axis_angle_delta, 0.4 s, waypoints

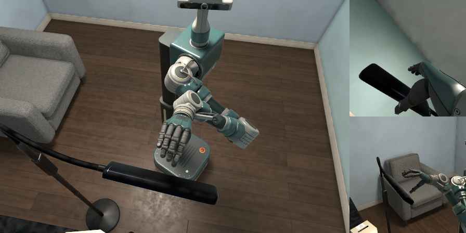R 305 -529 1522, 31 -92 -26, 16 -22 96, 96, tips 15 -12 123, 21 106 124, 4 106 125, -13 107 122, -28 104 102. Camera 454 -735 2133, -31 44 -84, 81 59 0

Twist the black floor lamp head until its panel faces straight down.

position: 1.4 -5.9 -1.7; rotation: 0.73 -0.68 0.01 0.5; thumb: 0.0 0.0 0.0; index: 0.0 0.0 0.0; middle: 0.0 0.0 0.0; ring: 0.0 0.0 0.0
